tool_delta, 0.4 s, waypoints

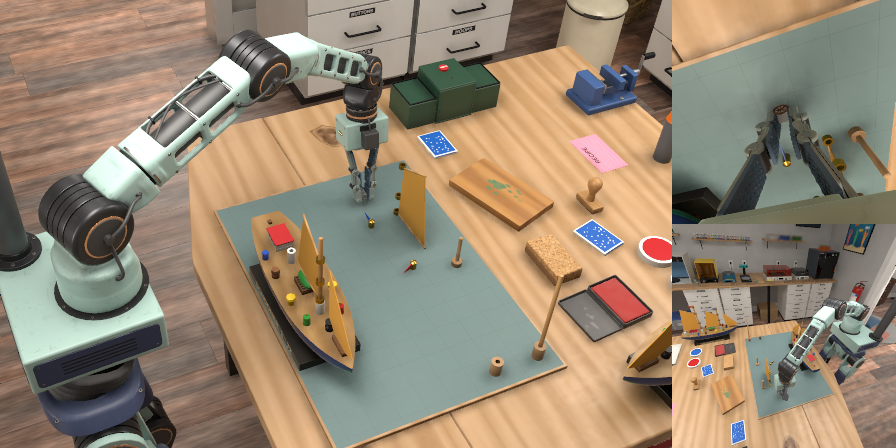R 92 1219 1390, 6 99 -16, 92 0 38, 13. Base. Camera 1254, 2 69 73, 100 -3 0

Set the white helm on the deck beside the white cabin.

R488479469500500500488
